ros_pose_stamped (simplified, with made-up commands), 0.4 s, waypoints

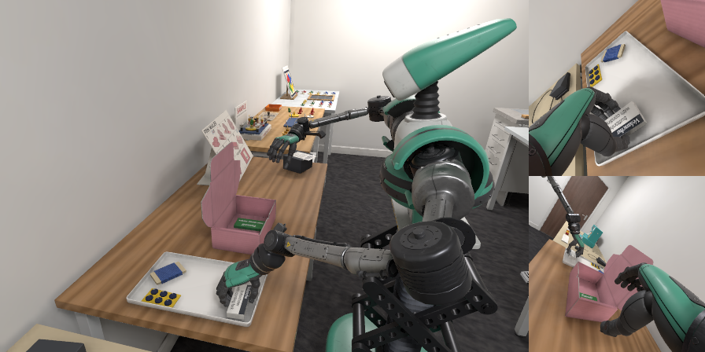R 476 -228 972, 20 54 -82, 29 77 57, 73, tips 15 3 125, 21 90 126, 4 91 126, -12 91 122, -28 93 108. L 474 324 803, 0 -1 -100, -100 -3 0, 40, tips 16 -19 124, 21 -75 125, 4 -74 125, -13 -73 122, -27 -72 109. Base. Camera 264 952 1437, 21 -89 -40, -97 -24 1
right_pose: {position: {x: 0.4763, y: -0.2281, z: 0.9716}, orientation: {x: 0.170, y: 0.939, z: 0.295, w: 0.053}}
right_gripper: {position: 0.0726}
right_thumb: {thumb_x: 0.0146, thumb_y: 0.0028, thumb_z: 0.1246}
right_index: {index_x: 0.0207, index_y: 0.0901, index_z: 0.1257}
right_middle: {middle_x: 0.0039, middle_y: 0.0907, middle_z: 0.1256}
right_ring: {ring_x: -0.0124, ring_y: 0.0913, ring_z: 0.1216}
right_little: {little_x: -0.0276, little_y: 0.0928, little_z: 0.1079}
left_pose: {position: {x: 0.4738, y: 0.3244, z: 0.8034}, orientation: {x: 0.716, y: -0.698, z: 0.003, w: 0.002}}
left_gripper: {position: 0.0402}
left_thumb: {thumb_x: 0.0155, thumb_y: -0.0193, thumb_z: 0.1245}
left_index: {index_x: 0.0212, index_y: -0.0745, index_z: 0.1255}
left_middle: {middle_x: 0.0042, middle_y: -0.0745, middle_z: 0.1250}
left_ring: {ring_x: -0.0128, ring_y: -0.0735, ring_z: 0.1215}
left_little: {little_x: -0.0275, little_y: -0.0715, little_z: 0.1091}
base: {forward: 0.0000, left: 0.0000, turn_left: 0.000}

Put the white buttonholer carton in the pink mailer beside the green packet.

right_pose: {position: {x: 0.4761, y: -0.2281, z: 0.9719}, orientation: {x: 0.170, y: 0.939, z: 0.296, w: 0.053}}
right_gripper: {position: 0.0729}
right_thumb: {thumb_x: 0.0147, thumb_y: 0.0026, thumb_z: 0.1246}
right_index: {index_x: 0.0207, index_y: 0.0903, index_z: 0.1257}
right_middle: {middle_x: 0.0039, middle_y: 0.0909, middle_z: 0.1256}
right_ring: {ring_x: -0.0123, ring_y: 0.0917, ring_z: 0.1216}
right_little: {little_x: -0.0276, little_y: 0.0929, little_z: 0.1080}
left_pose: {position: {x: 0.4825, y: 0.3123, z: 0.8786}, orientation: {x: 0.670, y: -0.742, z: 0.003, w: 0.002}}
left_gripper: {position: 0.0253}
left_thumb: {thumb_x: 0.0157, thumb_y: -0.0321, thumb_z: 0.1224}
left_index: {index_x: 0.0211, index_y: -0.0662, index_z: 0.1242}
left_middle: {middle_x: 0.0042, middle_y: -0.0715, middle_z: 0.1244}
left_ring: {ring_x: -0.0127, ring_y: -0.0712, ring_z: 0.1211}
left_little: {little_x: -0.0274, little_y: -0.0714, little_z: 0.1091}
base: {forward: 0.0003, left: 0.0001, turn_left: 0.000}
